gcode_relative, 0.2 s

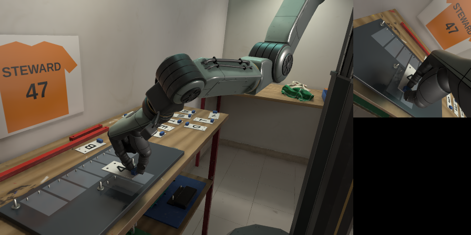R 516 435 75, -5 -20 -98, 97 -26 0, 2, tips 20 38 149, 22 65 150, 8 54 78, -14 51 69. Base. Camera 325 916 381, 18 -93 -33, -98 -21 6

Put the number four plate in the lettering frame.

G91 G1 X0.3 Y-0.5 Z-0.3 A0.0 B0.0 C0.0 S0.3
M100 (base) 1.8 0.0 1.6
